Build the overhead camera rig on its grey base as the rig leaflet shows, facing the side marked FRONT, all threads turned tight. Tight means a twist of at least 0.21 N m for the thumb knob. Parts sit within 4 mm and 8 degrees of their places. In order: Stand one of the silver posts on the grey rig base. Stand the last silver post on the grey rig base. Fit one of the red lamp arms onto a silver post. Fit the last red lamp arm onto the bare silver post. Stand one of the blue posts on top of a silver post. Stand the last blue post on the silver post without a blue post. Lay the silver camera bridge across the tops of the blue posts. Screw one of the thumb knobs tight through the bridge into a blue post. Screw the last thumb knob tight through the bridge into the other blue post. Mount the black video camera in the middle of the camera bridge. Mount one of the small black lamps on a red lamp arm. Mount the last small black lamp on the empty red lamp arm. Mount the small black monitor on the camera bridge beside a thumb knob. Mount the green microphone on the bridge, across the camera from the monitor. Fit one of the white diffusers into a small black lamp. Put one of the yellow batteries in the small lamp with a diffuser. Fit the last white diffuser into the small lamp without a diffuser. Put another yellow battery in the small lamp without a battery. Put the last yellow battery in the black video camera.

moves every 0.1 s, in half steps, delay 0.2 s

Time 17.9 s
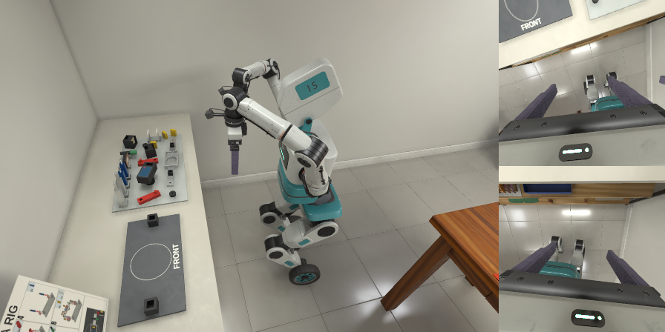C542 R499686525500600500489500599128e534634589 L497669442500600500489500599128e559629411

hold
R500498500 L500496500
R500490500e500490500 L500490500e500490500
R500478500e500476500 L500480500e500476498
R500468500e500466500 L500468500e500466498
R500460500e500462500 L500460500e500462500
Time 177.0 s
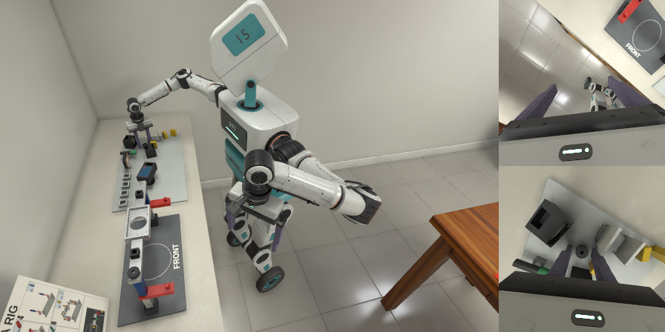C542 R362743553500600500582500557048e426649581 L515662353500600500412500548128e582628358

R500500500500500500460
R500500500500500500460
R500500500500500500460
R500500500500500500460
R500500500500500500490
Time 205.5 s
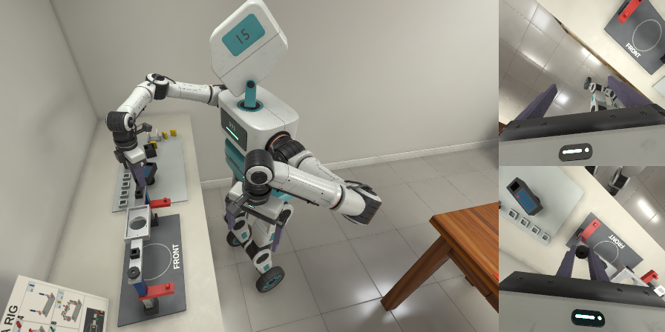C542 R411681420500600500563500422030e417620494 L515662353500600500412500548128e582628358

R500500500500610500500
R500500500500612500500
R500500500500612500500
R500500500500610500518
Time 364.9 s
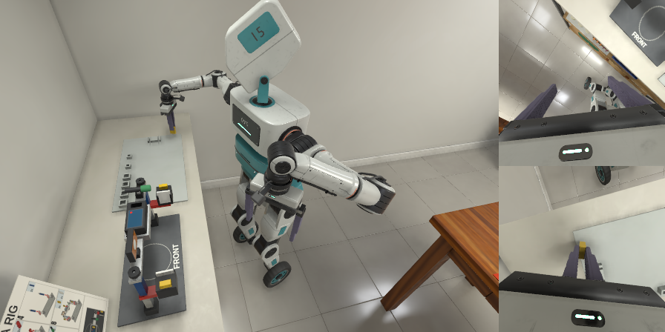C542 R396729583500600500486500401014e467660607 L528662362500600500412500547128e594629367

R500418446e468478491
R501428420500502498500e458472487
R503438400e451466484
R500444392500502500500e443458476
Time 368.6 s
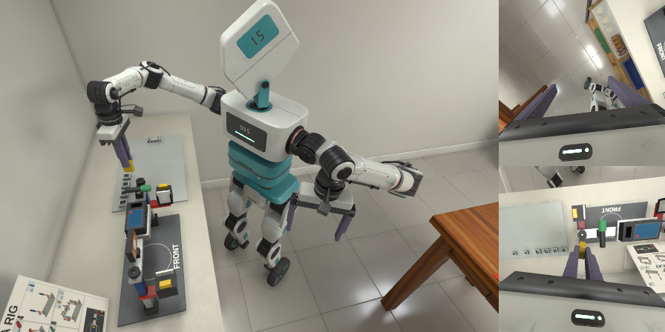C542 R407657415500600500505500400014e413607488 L561662359500600500402500518128e623629385

R499498502 B509500545
B507500533
R498500504 L499498502 B504500519
hold
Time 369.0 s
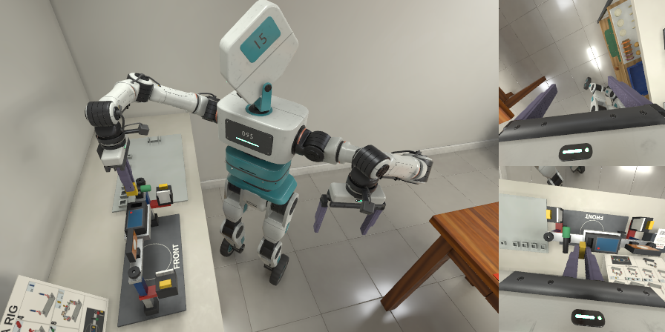C542 R418657390500600500523500403014e411607463 L580662362500600500400500500128e636629398

R498498504 L497498501
hold
hold
hold
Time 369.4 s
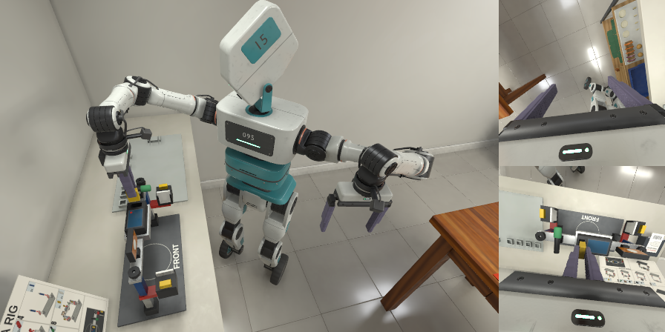C542 R421657386500600500526500403014e411607459 L584662363500600500400500497128e639629401

hold
hold
hold
hold
hold
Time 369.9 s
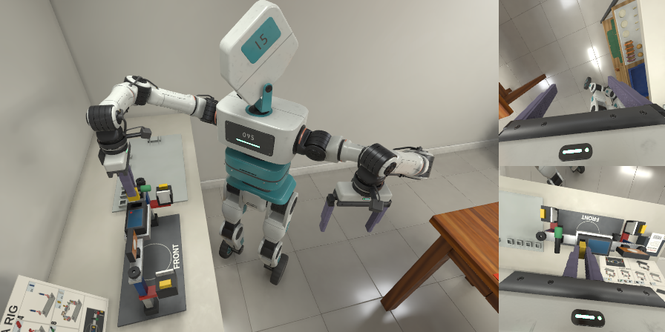C542 R421656386500600500526500403014e411607459 L583662363500600500400500497128e638629401

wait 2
R500514500
R498526499
R496526498
R498518499
R499514502
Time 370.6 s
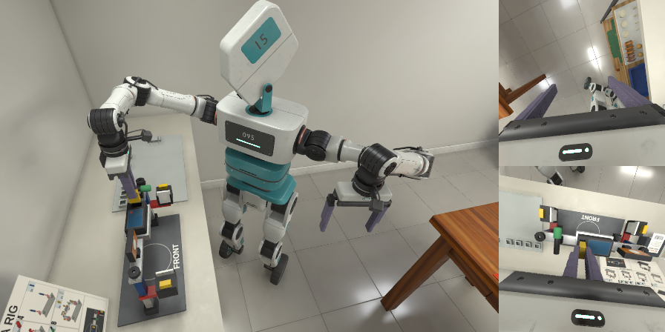C542 R420659386500600500526500403014e410608459 L583662363500600500400500497128e638629401

R499514502
R500514500
R500512500
R500506500
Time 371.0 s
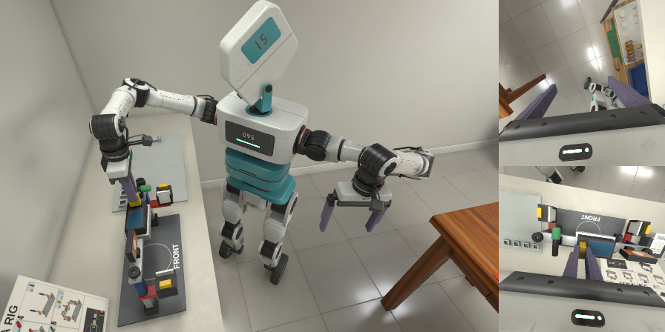C542 R420663386500600500526500403014e409610459 L583662363500600500400500497128e638629401

hold
hold
R500514500
R500528500
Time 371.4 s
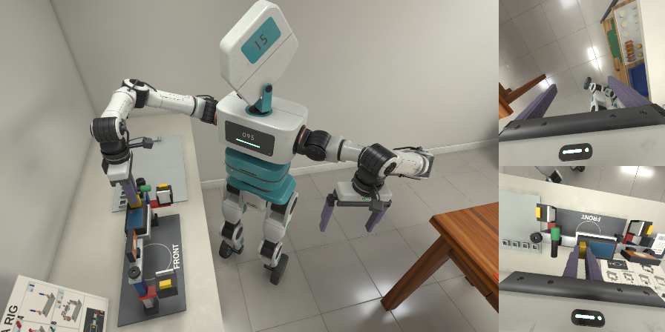C542 R420665386500600500526500403014e409610459 L583662363500600500400500497128e638629401

R500528500
R500520500
R498516499
R496514498
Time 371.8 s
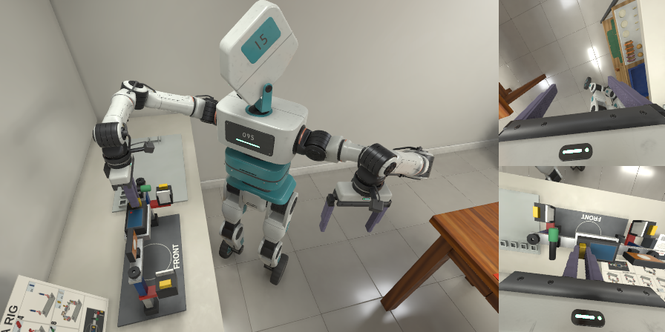C542 R420669386500600500526500403014e407612460 L583662363500600500400500497128e638629401

R496514498
R496516498502500501500
R498512499
R500508500
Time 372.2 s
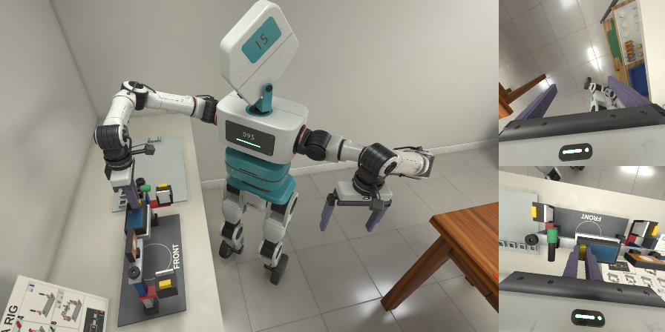C542 R420671386500600499526499403014e407613460 L584662363500600500400500497128e638629401

R500504500
R502500501
R502498501
hold
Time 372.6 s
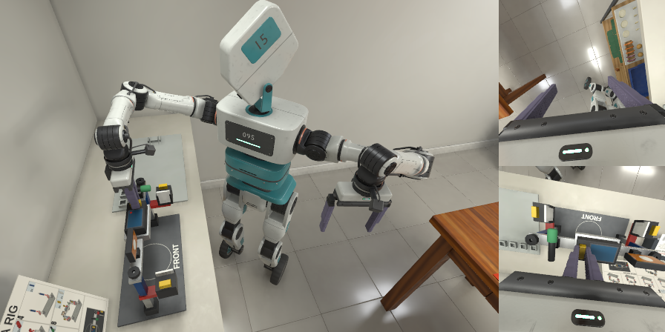C542 R420671386500600500526500403014e407613459 L583662363500600500400500497128e638629401

hold
hold
R500500500500500500512
hold
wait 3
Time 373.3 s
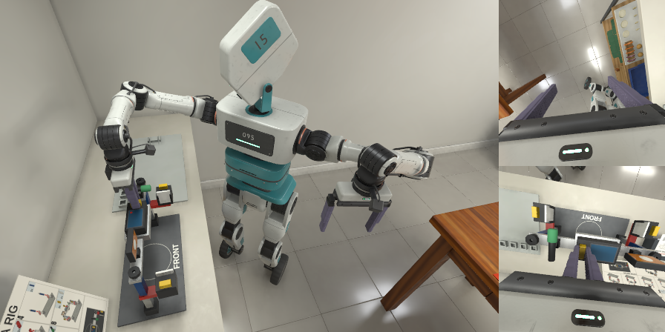C542 R420671386500600500526500403014e407613459 L583662363500600500400500497128e638629401

hold
R500496500
R503478499
R511458501
R536458510
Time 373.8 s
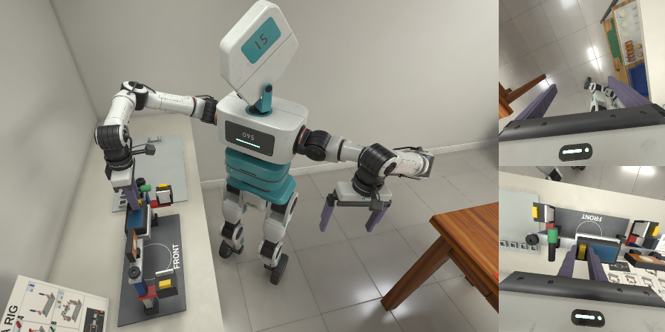C542 R420670386500600500526500403026e407612459 L583662363500600500400500497128e638629401

R563468518
R591482525
R609494529e517474502
R603500528
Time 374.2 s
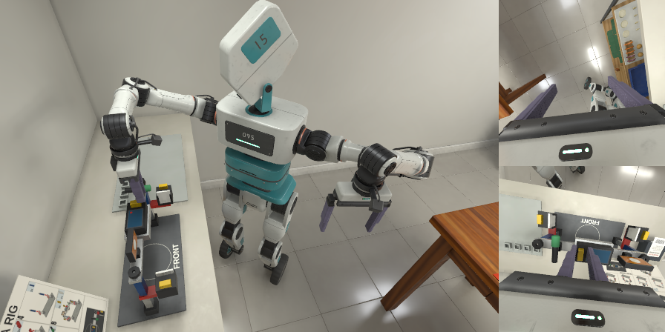C542 R428662388500600500526500403026e410608460 L583662363500600500400500497128e638629401

R587502524
R561502517
R538500509
R522500505
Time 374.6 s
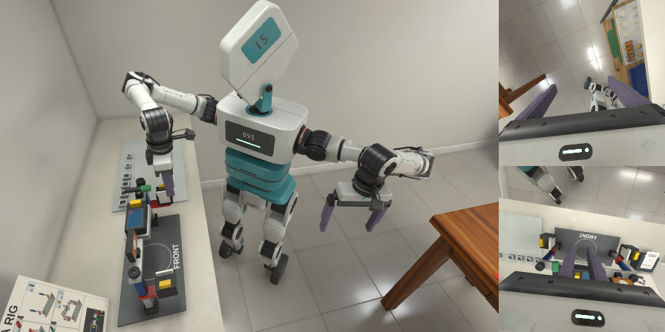C542 R450661394499600500526500403026e414603459 L584662363500600500400500497128e638629401

R513500505
R508500502
R504500500
hold
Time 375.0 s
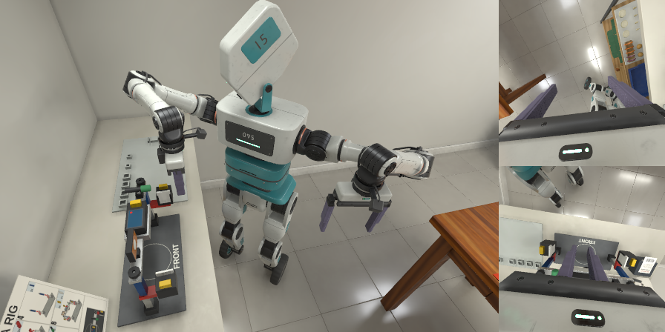C542 R456661396499600500526500403026e415602458 L583662363500600500400500497128e638629401

hold
hold
hold
hold
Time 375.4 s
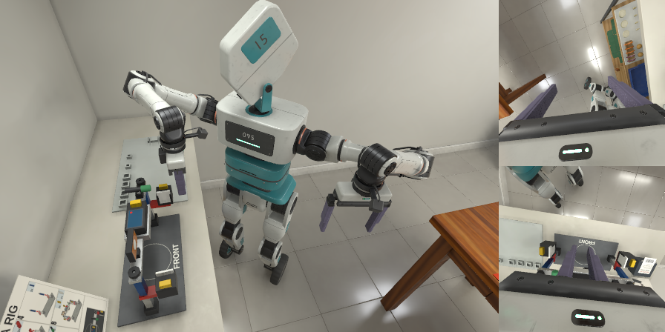C542 R456661396500600500526500403026e416602458 L583662363500600500400500497128e638629401

hold
hold
hold
hold
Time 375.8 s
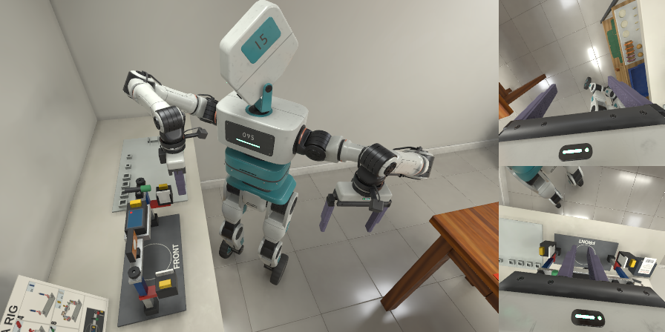C542 R456661396500600500526500403026e416602458 L583662363500600500400500497128e638629401

done
